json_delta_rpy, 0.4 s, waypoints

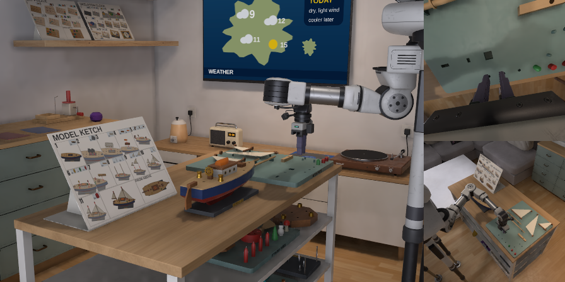R 628 -198 96, 0 0 -100, 2 -100 0, 22. Base. Camera -153 1639 521, 54 -82 -19, -84 -55 0

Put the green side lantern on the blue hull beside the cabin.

{"arm": {"position": {"x": -32.3, "y": -117.9, "z": -27.5}, "rotation": {"roll": -0.2, "pitch": 0.4, "yaw": 0.0}}, "base": {"forward": 0.2, "left": -0.2, "turn_left": 0.0}}
